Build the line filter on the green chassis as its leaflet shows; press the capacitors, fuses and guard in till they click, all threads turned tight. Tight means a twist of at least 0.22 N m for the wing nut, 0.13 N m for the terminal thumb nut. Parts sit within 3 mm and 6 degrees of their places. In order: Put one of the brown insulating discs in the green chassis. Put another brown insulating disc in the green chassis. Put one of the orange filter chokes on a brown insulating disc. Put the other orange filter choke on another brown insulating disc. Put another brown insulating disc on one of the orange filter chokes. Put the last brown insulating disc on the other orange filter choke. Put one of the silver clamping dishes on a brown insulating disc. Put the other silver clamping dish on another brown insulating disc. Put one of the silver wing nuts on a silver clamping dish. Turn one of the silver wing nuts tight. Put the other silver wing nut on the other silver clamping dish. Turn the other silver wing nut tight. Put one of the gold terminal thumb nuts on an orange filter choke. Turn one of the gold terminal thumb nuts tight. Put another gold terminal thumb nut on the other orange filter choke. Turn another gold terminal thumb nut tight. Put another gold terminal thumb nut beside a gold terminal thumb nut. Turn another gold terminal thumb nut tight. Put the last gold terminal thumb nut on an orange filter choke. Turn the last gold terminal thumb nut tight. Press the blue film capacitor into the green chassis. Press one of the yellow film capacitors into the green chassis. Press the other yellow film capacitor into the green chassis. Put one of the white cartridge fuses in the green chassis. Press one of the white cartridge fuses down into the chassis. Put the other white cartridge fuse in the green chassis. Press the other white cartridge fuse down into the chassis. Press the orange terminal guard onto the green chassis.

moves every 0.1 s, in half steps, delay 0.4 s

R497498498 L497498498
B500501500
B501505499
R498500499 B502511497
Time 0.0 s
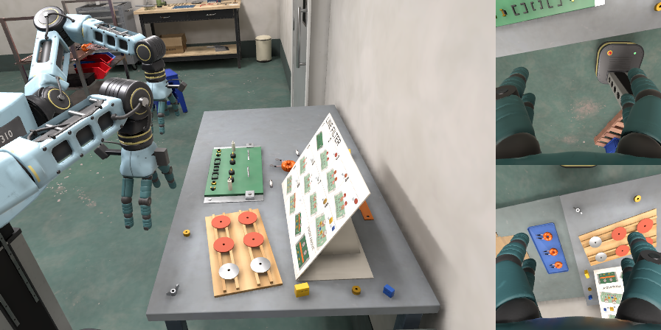C532 R449608393500600500519500598112t519434631i519566631m481566631r481434631e405565331 L432614505500600500481500402112t519566631i519434631m481434631r481566631e359543525

L499500502 B504517495
B505523493
B506528492
B506533491
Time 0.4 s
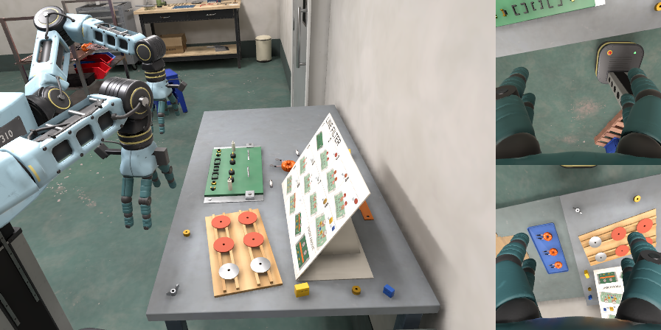C532 R450608394500600500519500598112t519434631i519566631m481566631r481434631e406565333 L433613506500600500481500402112t519566631i519434631m481434631r481566631e361543527

B507538490
R496498500 B509543488
B510547487
B511550486
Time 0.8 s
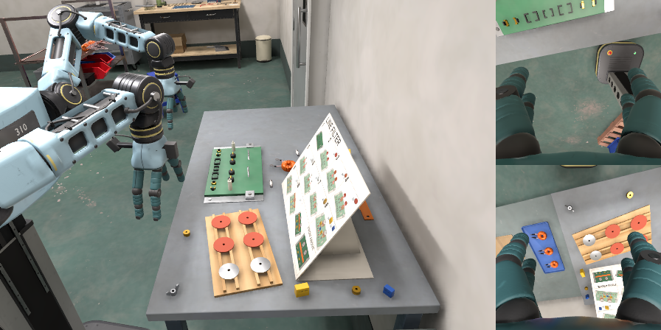C532 R454608402500600500521500598112t519434631i519566631m481566631r481434631e408565342 L440614515500600500478500402112t519566631i519434631m481434631r481566631e367543537

B511554485
B512558484
B512561483
B513563483
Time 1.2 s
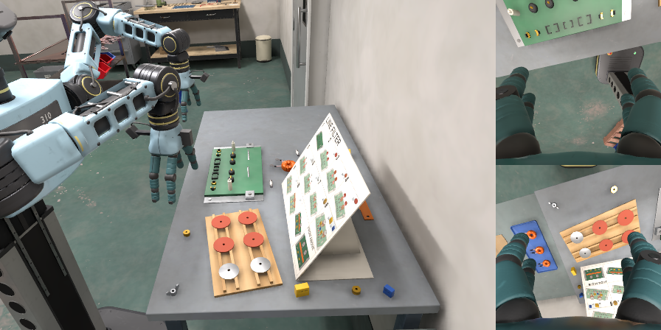C532 R461608416500600500525500597112t519434631i519566631m481566631r481434631e413565357 L451614529500600500475500403112t519566631i519434631m481434631r481566631e379543554

B514565482
B514566482
B514567481
B514568481
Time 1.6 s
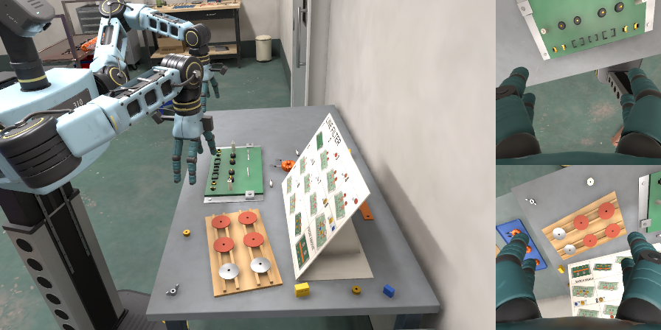C532 R470608434500600500529500596112t519434631i519566631m481566631r481434631e420565377 L466614547500600500470500405112t519566631i519434631m481434631r481566631e396543575

B514568481
B514567482
B514566482
B514565482
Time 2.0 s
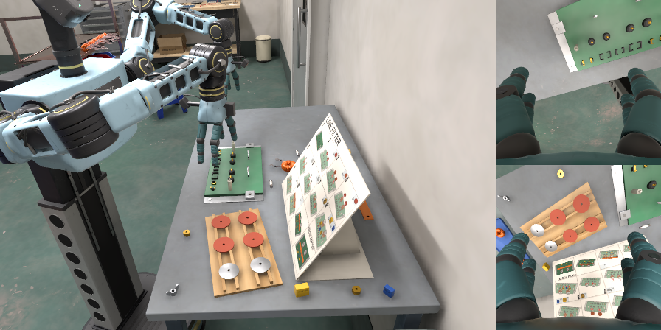C532 R482608452500600500535500594112t519434631i519566631m481566631r481434631e429565399 L484614566500600500465500406112t519566631i519434631m481434631r481566631e415543597

B513563483
B513560484
B512557484
B511554485
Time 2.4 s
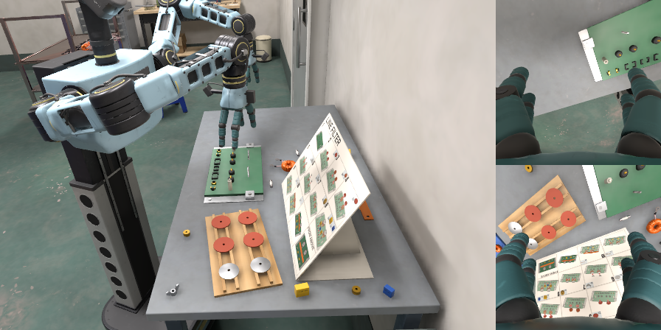C532 R495608471500600500539500592112t519434631i519566631m481566631r481434631e439565419 L503614584500600500460500408112t519566631i519434631m481434631r481566631e436543619

B510551486
B510547487
B509542488
B508537490
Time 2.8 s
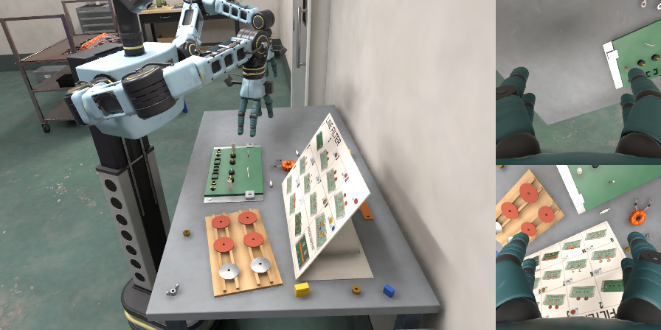C532 R507608486500600500544500590112t519434631i519566631m481566631r481434631e449565437 L520614599500600500456500410112t519566631i519434631m481434631r481566631e455543636

B506532491
B505528492
B504522494
B504517496
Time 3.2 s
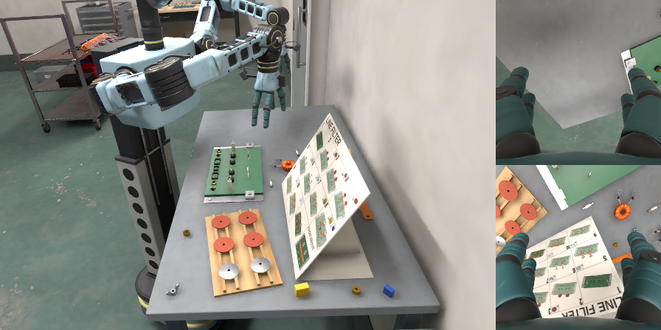C532 R517608497500600500547500588112t519434631i519566631m481566631r481434631e457565450 L533614609500600500453500412112t519566631i519434631m481434631r481566631e469543649

B502511497
hold
hold
hold
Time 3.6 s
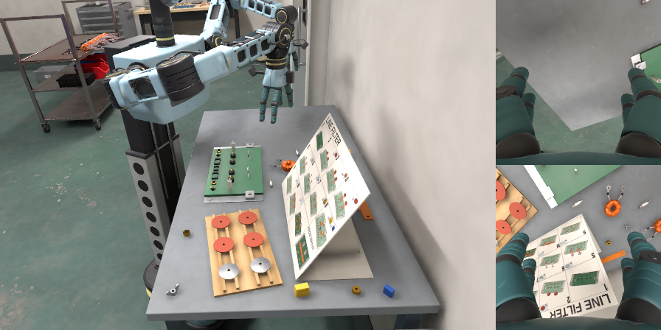C532 R522608503500600500548500588112t519434631i519566631m481566631r481434631e461565457 L540614615500600500451500413112t519566631i519434631m481434631r481566631e477543656

hold
R503502499499500497500
R510508494495500492500
R518516485492500486500
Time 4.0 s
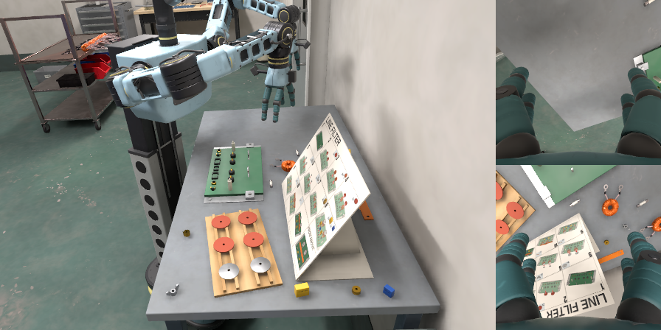C532 R522608503500600500549500587112t519434631i519566631m481566631r481434631e461565458 L541613615500600500451500413112t519566631i519434631m481434631r481566631e478543657

R526524476487498479500e495518488
R534528469483496469500e496522486
R544530465478494462500e494526483
R554530464476490454500e492526482
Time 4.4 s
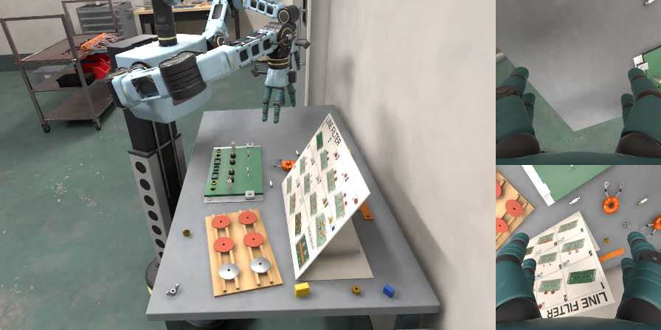C532 R524609502503600498548500587112t519434631i519566631m481566631r481434631e461565458 L541614615500600500451500413112t519566631i519434631m481434631r481566631e478543657

R561526464473486447500e488532477
R564518470471480439500e486536476
R565504480471474432500e481542470
R561492494471466427500e481544473
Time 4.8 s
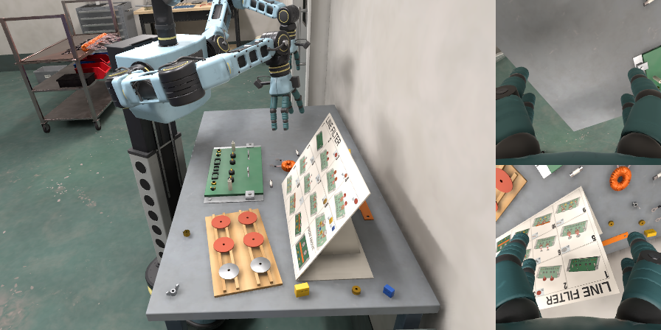C532 R532614496523596487546501589112t519434631i519566631m481566631r481434631e460569455 L541614615500600500451500413112t519566631i519434631m481434631r481566631e478543657

R552478514470458424500e476546470
R538462538470450420500e473546470
R528438563472440414500e468548467
R526406578480430407500e462534466
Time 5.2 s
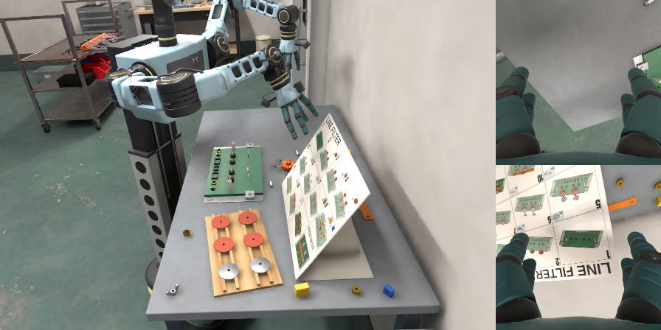C532 R545616492558578478534502594112t519434631i519566631m481566631r481434631e458576451 L541614615500600500451500413112t519566631i519434631m481434631r481566631e478543657

R521386582485418410500e457518466
R505388582482410420500e455502466
R476416581473402435500e454498468
R444462576458400452500e453496470
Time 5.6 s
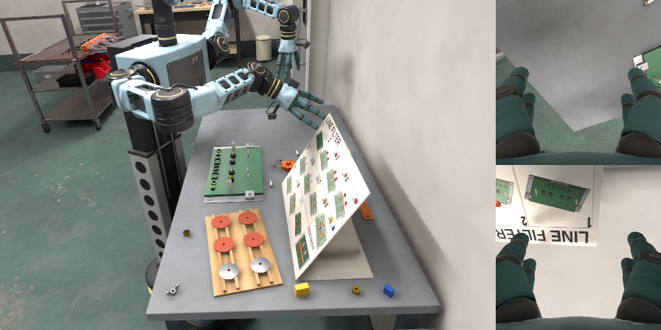C532 R552606501592539493504508600112t519434631i519566631m481566631r481434631e453583446 L541614615500600500451500413112t519566631i519434631m481434631r481566631e478543657

R417514563446402470500e452500472
R401568539431408487500e454496475
R393610504421416505500e457498479
R391644464413426521500e457498479 Le503498499
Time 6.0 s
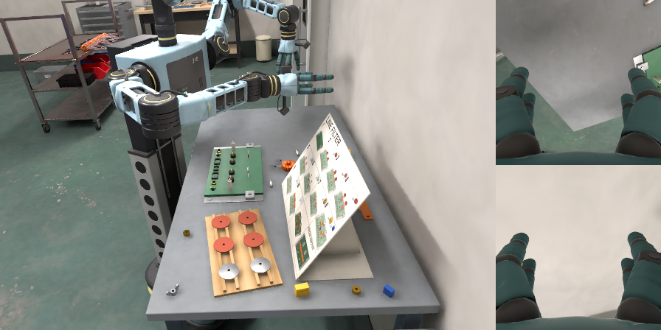C532 R551590516591503542459529587112t519434631i519566631m481566631r481434631e446582441 L541614615500600500451500413112t519566631i519434631m481434631r481566631e478543657

R393662421408440534500e459496483
R398664385406456542500e462496485 Le504492500
R402654354406468545500e468498488
R407632334407480548500e471496490
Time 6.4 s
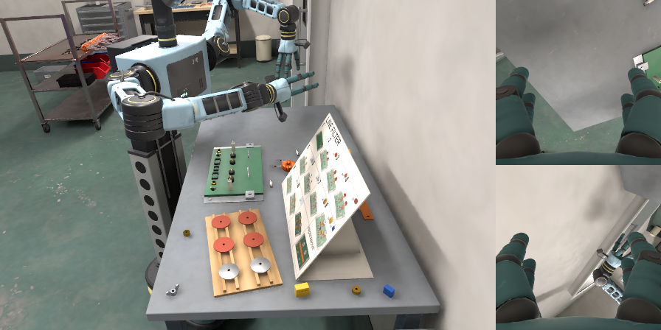C532 R534605521560527575427557538112t519434631i519566631m481566631r481434631e437581436 L541614615500600500451500413112t519566631i519434631m481434631r481566631e478544657

R411610325413490549500e475496492
R417582326420498546500e478494494
R424556337427504541500e480490495
R432536356438508535500e481494496
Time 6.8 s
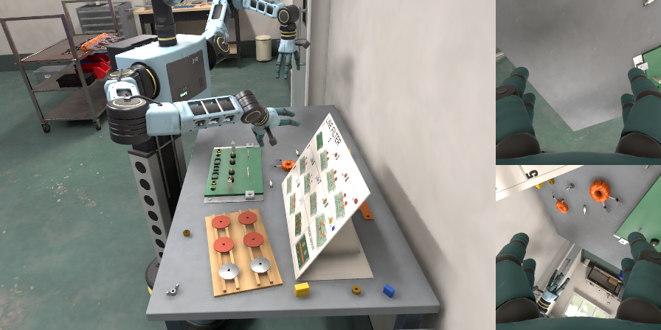C532 R516633498532575558411545492112t519434631i519566631m481566631r481434631e430581434 L541614615500600500451500413112t519566631i519434631m481434631r481566631e478543657

R441522379448508530500e488494497
R452510407458508524500e494496499
R466504436469506517500e500498500
R480502463482504510500
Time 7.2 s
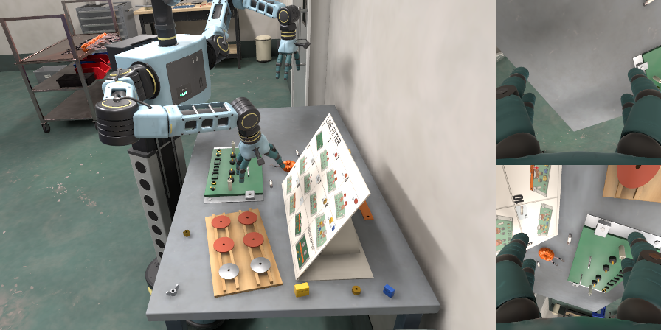C532 R503645470511597521403516479112t519434631i519566631m481566631r481434631e425580432 L541614615500600500451500413112t519566631i519434631m481434631r481566631e478544657

hold
hold
hold
hold
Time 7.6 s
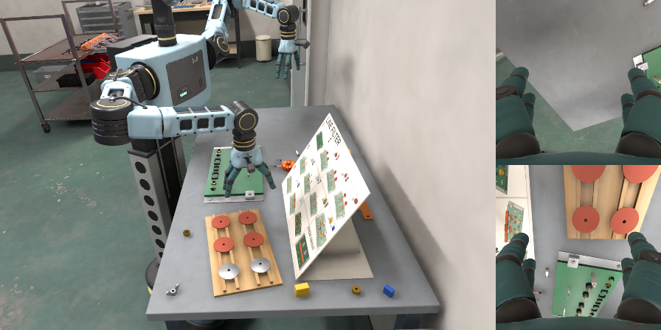C532 R496647456501600502402501482112t519434631i519566631m481566631r481434631e424580432 L541614615500600500451500413112t519566631i519434631m481434631r481566631e478543657

hold
R497498501
R495498501
hold
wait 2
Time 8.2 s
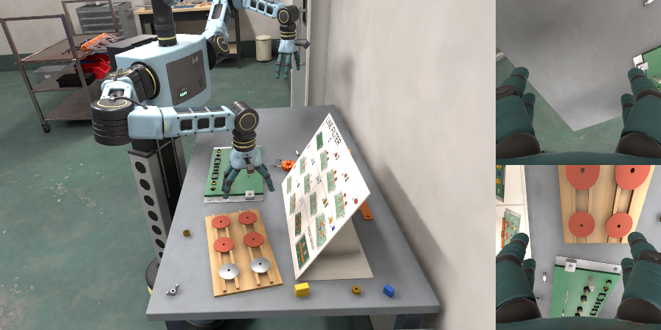C532 R496647456500600500402500482112t519434631i519566631m481566631r481434631e424580432 L541614615500600500451500413112t519566631i519434631m481434631r481566631e478543657

hold
R500512500t500511500i500489500m500489500r500511500
R500530500t500512500i500488500m500488500r500512500
R497558501t500511500i500489500m500489500r500511500
R497576501t500511499i500490499m500490499r500511499
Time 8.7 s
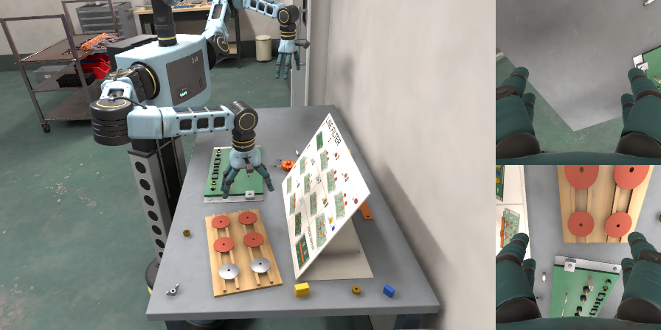C532 R496647456500600500402500482112t519434631i519566631m481566631r481434631e424580432 L541614615500600500451500413112t519566631i519434631m481434631r481566631e478543657

R496574500t500511500i500489500m500489500r500511500
R498556499t500511500i500489500m500489500r500511500
R497532501t500506500i500488500m500488500r500512500
R497514501t500505500i500496500m500496500r500504500
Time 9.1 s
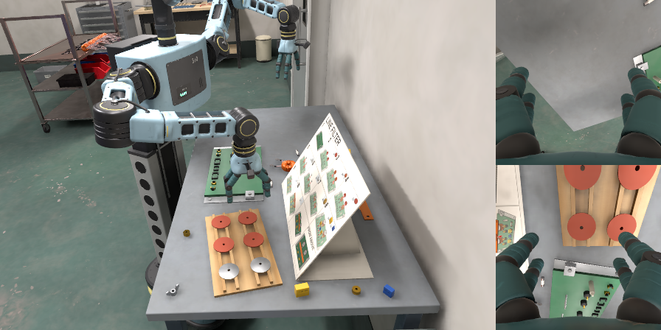C532 R496655456499600501402500482088t519449631i519552631m481552631r481448631e425583432 L541614615500600500451500413112t519566631i519434631m481434631r481566631e478543657

Rt500505500i500496500m500496500r500504500
Ri500495500m500495500r500505500
Rt500513498i500479497m500479497r500521497
R498502499t500505499i500494499m500494499r500507499
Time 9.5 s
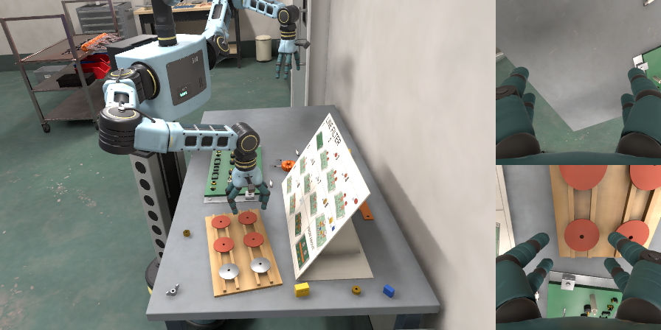C532 R496663456500600500402500482065t519459631i519540631m481540631r481460631e426586432 L541614615500600500451500413112t519566631i519434631m481434631r481566631e478543657

R494514499t500497500i500503500m500503500r500497500
R490530497i500509501r500491501
R490546497
R492552498
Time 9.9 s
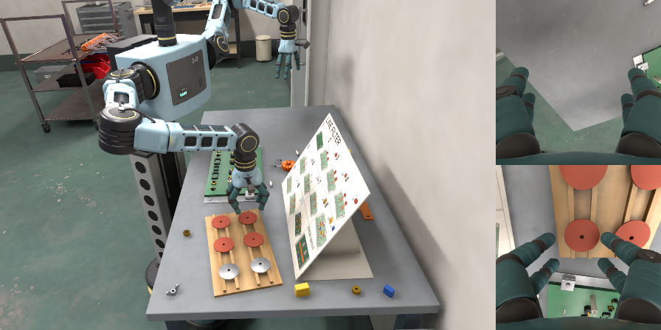C532 R496663456500600500402500482043t519470630i519528630m481528630r481472630e426586432 L541614615500600500451500413112t519566631i519434631m481434631r481566631e478543657

R494546499
R496532500r500499500
R497516501
R499506502
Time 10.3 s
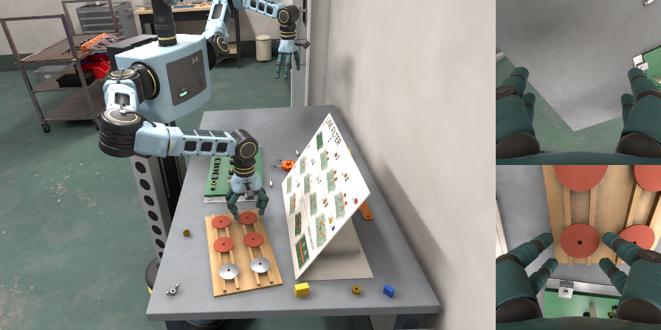C532 R495669455500600501402500482057t519463631i519536631m481536631r481464631e426588433 L541614615500600500451500413112t519566631i519434631m481434631r481566631e478543657

hold
Rt500506500i500494500m500494500r500506500
Rt500512500i500488500m500488500r500512500
Rt500512500i500488500m500488500r500512500
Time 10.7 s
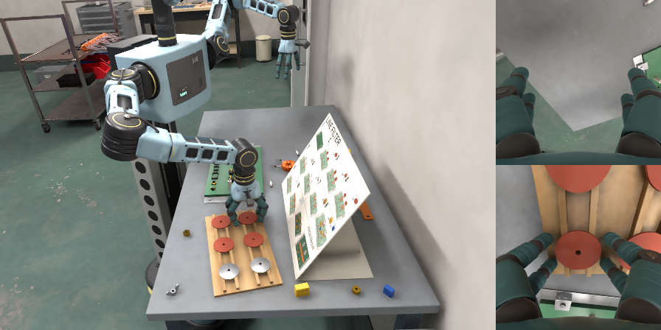C532 R494674455500600500402500482058t519463631i519537631m481536631r481463631e427590433 L541614615500600500451500413112t519566631i519434631m481434631r481566631e478543657

Rt500501500i500497500m500497500r500503500
Rt500503499i500494498m500493498r500505498
Rt500505498i500491497m500490497r500508497
Rr500509498
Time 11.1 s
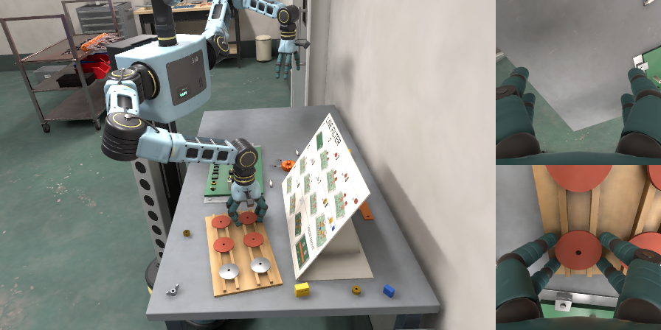C532 R494674455500600500402500482043t519471631i519530632m481530632r481471631e427590433 L541614615500600500451500413112t519566631i519434631m481434631r481566631e478543657

Rm500492498
Ri500493499
hold
hold
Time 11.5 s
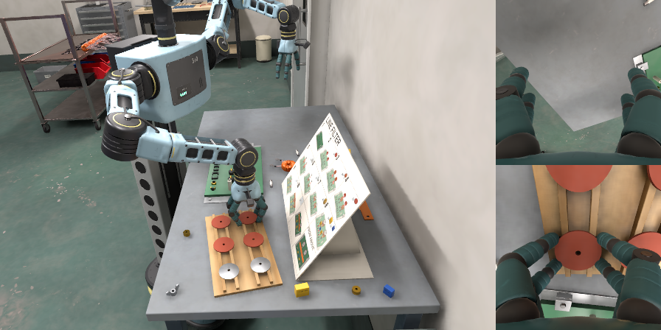C532 R494674455500600500402500482042t519470630i519529631m481529631r481471631e427590433 L541614615500600500451500413112t519566631i519434631m481434631r481566631e478543657

R498472503
R497446512500496500500e495476497
R500420551500486500500e507464500
R499416597500474500500
R500436642499462502500
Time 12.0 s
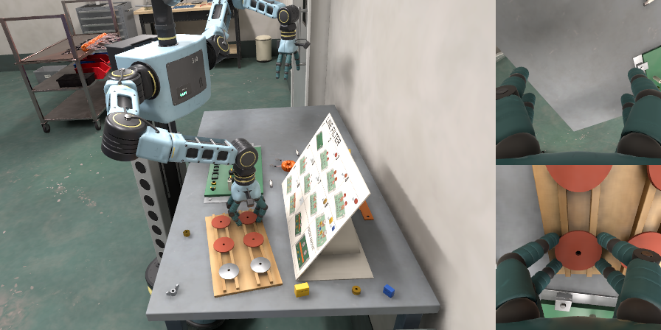C532 R494673455500600500402500482042t519471630i519529631m481529631r481471631e427590433 L541614615500600500451500413112t519566631i519434631m481434631r481566631e478543657

R502462666499454502500
R501486679499450502500
R502496682502448501500e613502557
R499500683503448499500e617504573
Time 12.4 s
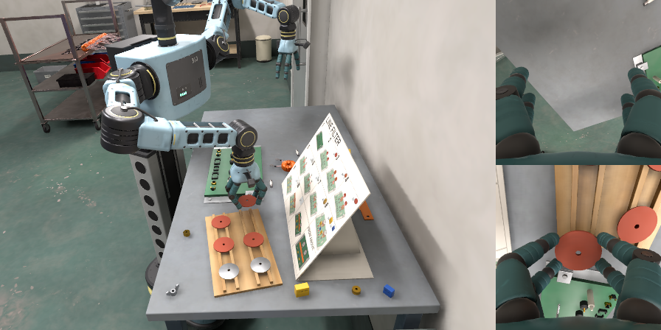C532 R495660468501600500405501470042t519471630i519529631m481529631r481471631e430584433 L541613615500600500451500413112t519566631i519434631m481434631r481566631e478543657

R499500683503450499500
R499498683503450499500
R500500681503450499500
R500504669503452499500
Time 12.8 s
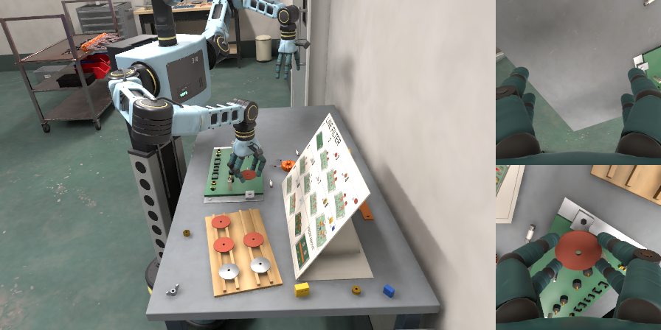C532 R496658499500600499418499443042t519471630i519529631m481529631r481471631e448584442 L541614615500600500451500413112t519566631i519434631m481434631r481566631e478543657

R500508651503458499500
R499514608503470499500
R498520566503482499500
R497518528
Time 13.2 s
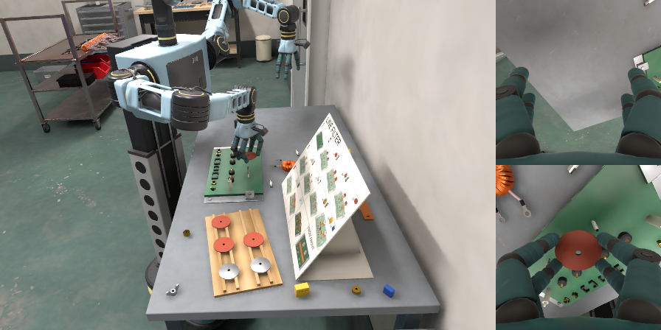C532 R496658529500600499438499422042t519471630i519529631m481529631r481471631e467586461 L541614615500600500451500413112t519566631i519434631m481434631r481566631e478543657

hold
hold
hold
hold
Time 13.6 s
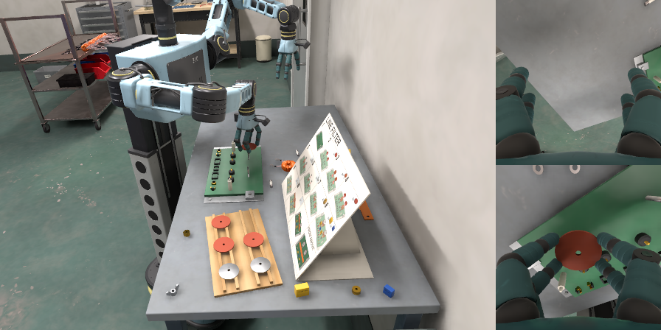C532 R497661544499600499449499414042t519471630i519529631m481529631r481471631e473589473 L541614615500600500451500413112t519566631i519434631m481434631r481566631e478543657

R494502499
R490506497
R490510497
R494512499
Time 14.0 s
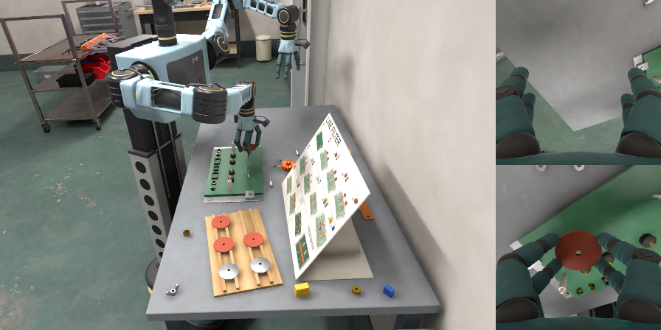C532 R497662544500600500449500414042t519471630i519529631m481529631r481471631e473590473 L541614615500600500451500413112t519566631i519434631m481434631r481566631e478543657

R497516498
R498520499
R498526499
R498528499
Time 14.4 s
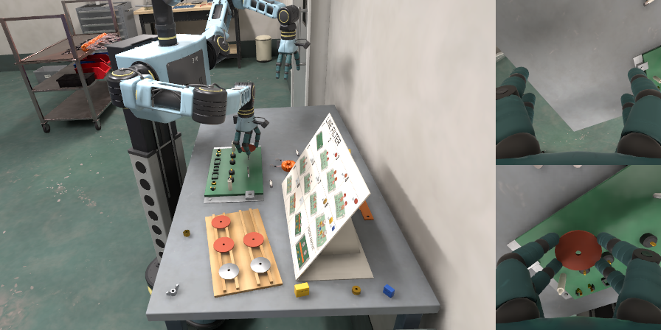C532 R496663544500600500449500414042t519471630i519529631m481529631r481471631e473590473 L541614615500600500451500413112t519566631i519434631m481434631r481566631e478543657

R497530501
R496530500
R497524498
R498516499
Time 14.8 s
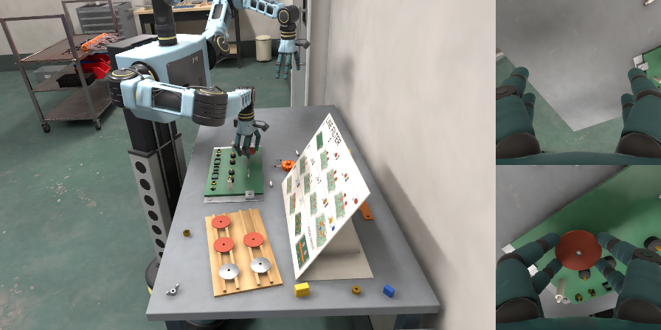C532 R496667544500600500449500414042t519471630i519529631m481529631r481471631e473592473 L541614615500600500451500413112t519566631i519434631m481434631r481566631e478543657

R498508499
hold
hold
hold
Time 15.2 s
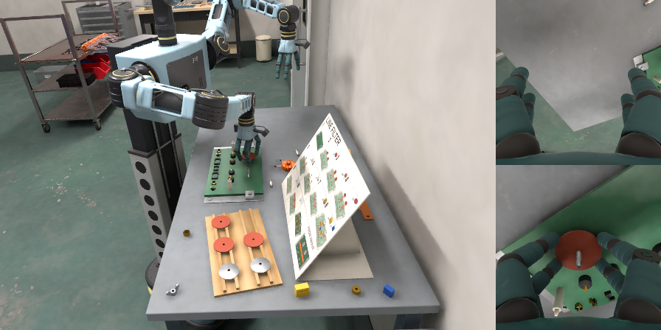C532 R496672544500600500449500414042t519471630i519529631m481529631r481471631e473594474 L541614615500600500451500413112t519566631i519434631m481434631r481566631e478543657

Rt500502500i500496499m500496499r500504499
Rt500501500i500501500m500501500r500501500
Rt500498500i500502500m500502500r500498500
Rt500496500i500504500m500504500r500496500
Rt500495500i500504500m500504500r500495500
hold
Ri500503500r500497500
Rt500499500r500498500
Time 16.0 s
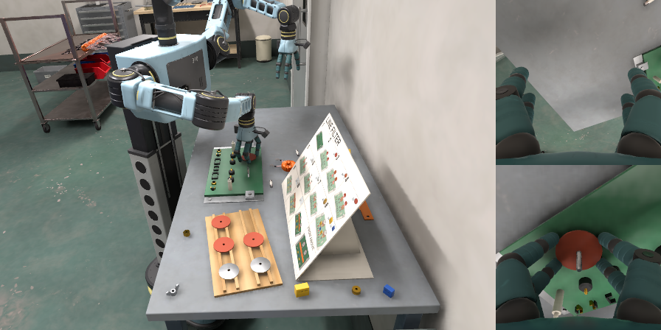C532 R496672544500600500449500414046t519469630i519531631m481532631r481470631e473595474 L541614615500600500451500413112t519566631i519434631m481434631r481566631e478543657

R497486498t500498500i500502500m500502500r500497500
R497460498
R491430476500506500500
R483408439500516500500
R472416393500528500500
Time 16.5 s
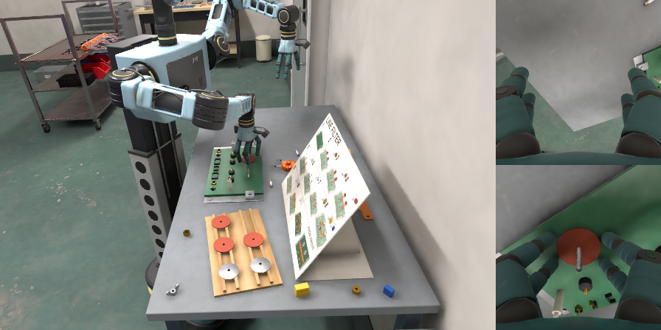C532 R496672544500600500449500414054t519465630i519535631m481535631r481465631e473594474 L541614615500600500451500413112t519566631i519434631m481434631r481566631e478543657

R466446357500538500500
R460480335499546502500
R456504326499548502500e379486378
R454514325498548503500e366488393
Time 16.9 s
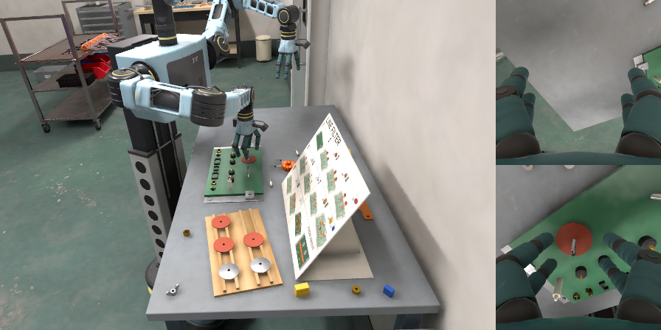C532 R494661538500600500445501417057t519463630i519536631m481536631r481463631e469587464 L541614615500600500451500413112t519566631i519434631m481434631r481566631e478543657

R454516325499548502500
R456516326499548502500
R455516323499548502500
R455516323496548502500
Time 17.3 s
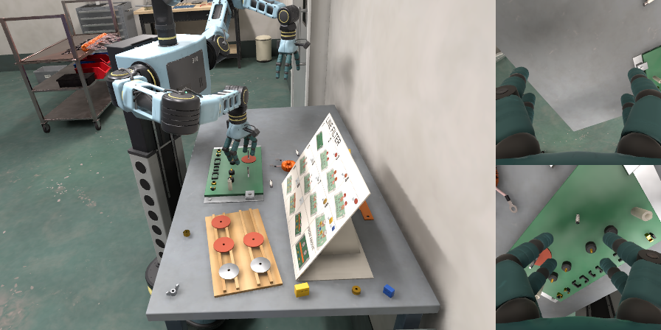C532 R488657511501600501425501433057t519463630i519536631m481536631r481463631e449584443 L541614615500600500451500413112t519566631i519434631m481434631r481566631e478543657

R455516323497548501500
R460516342497542501500
R466514373497534501500
R475510416497524501500
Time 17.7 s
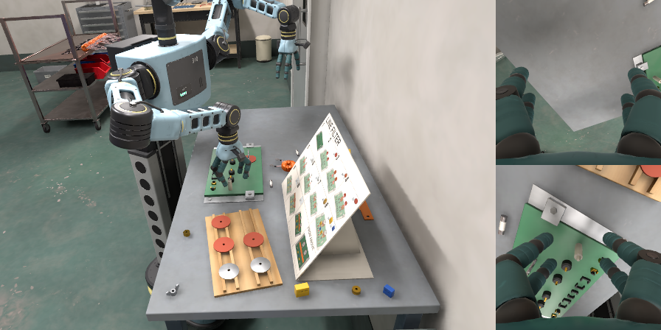C532 R481660481501600501410501457057t519463630i519536631m481536631r481463631e422584431 L541614615500600500451500413112t519566631i519434631m481434631r481566631e478543657

R487506455
hold
hold
R497500501499500502500
